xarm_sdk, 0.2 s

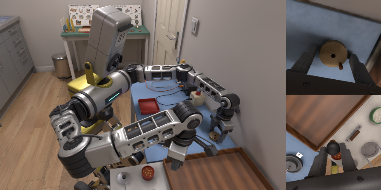R 495 -138 158, 1 0 -100, 16 -99 0, 27. L 577 208 22, 0 0 -100, 70 -72 0, 68. Base. Camera 568 -480 663, -43 69 -58, 84 54 3
right.set_servo_cartesian([494.7, -138.1, 158.3, 179.9, -0.3, 9.0])
right.set_gripper_position(206)
left.set_servo_cartesian([577.2, 207.9, 22.0, -179.9, 0.1, 44.1])
left.set_gripper_position(528)
base.move(0.0, 0.0, 0.0)

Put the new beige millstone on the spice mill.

right.set_servo_cartesian([494.4, -138.4, 158.5, 179.9, -0.3, 9.0])
right.set_gripper_position(161)
left.set_servo_cartesian([577.1, 207.8, 14.8, -180.1, 0.0, 44.2])
